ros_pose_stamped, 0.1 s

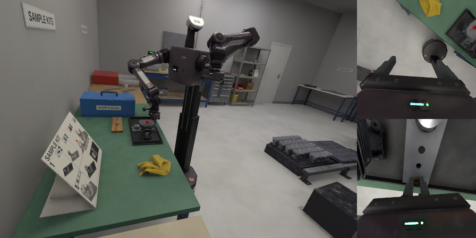R 322 -33 47, 0 0 -100, -26 -97 0, 16. L 333 420 445, 0 0 -100, 0 -100 0, 110. Base. Camera 1197 913 661, -72 -58 -38, -66 74 14
right_pose: {position: {x: 0.3221, y: -0.0329, z: 0.0470}, orientation: {x: 0.991, y: -0.131, z: -0.001, w: 0.001}}
right_gripper: {position: 0.0156}
left_pose: {position: {x: 0.3326, y: 0.4200, z: 0.4452}, orientation: {x: 1.000, y: 0.000, z: -0.001, w: 0.001}}
left_gripper: {position: 0.1100}
base: {forward: 0.0000, left: 0.0000, turn_left: 0.000}

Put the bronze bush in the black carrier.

right_pose: {position: {x: 0.3218, y: -0.0319, z: 0.0415}, orientation: {x: 0.991, y: -0.131, z: -0.001, w: 0.001}}
right_gripper: {position: 0.0066}
left_pose: {position: {x: 0.3327, y: 0.4199, z: 0.4453}, orientation: {x: 1.000, y: 0.000, z: -0.002, w: 0.001}}
base: {forward: 0.0001, left: -0.0001, turn_left: 0.000}
